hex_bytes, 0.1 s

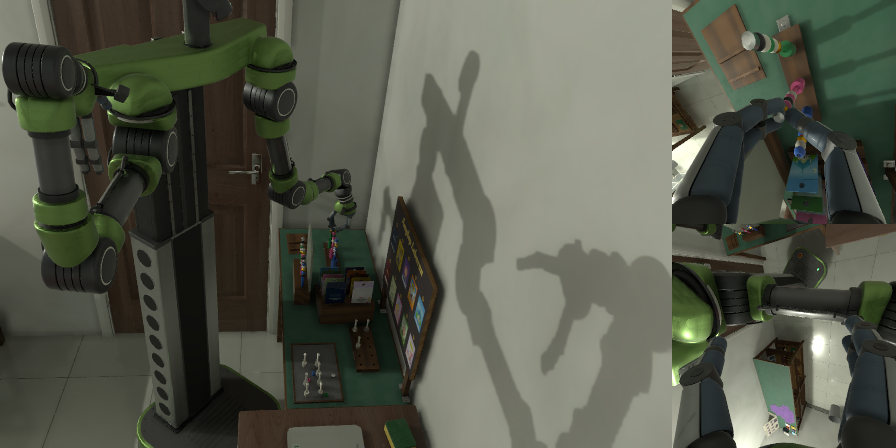R -393 462 909, 1 90 43, 8 42 -90, 126, tips 0 -75 146, 12 74 147, -12 74 147. L 120 1279 1842, -24 97 8, 92 25 -31, 0, tips 0 9 145, 12 -8 146, -12 -8 146. Base. Camera 2165, 5 56 82, 100 -9 0

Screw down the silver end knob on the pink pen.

8008008008008008000008008008008008008008008008007FB80280A801895A41FE68008008008007E98048008117FB800800800
